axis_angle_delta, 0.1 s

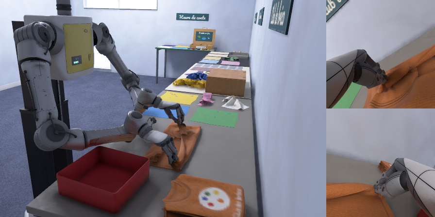R 642 -157 40, 53 0 -85, 73 -50 46, 0, tips 18 45 134, 26 51 135, 9 54 136, -11 51 132. L 577 188 57, 50 0 -87, -86 -9 -50, 0, tips 18 -48 134, 26 -54 135, 8 -55 137, -11 -52 131. Base. Camera 867 -1084 586, -27 90 -33, 95 30 3

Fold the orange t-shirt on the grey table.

right position: 0.0 0.0 0.0; thumb: 0.4 3.3 -1.7; index: -0.6 -1.7 -0.9; middle: -0.3 -1.1 -0.6; ring: 0.0 0.1 0.0
left position: 0.6 0.0 -0.1; thumb: 0.4 -3.2 -1.6; index: -0.6 1.8 -0.8; middle: -0.2 1.4 -0.7; ring: 0.0 0.0 0.0
base: 0.0 0.0 0.0
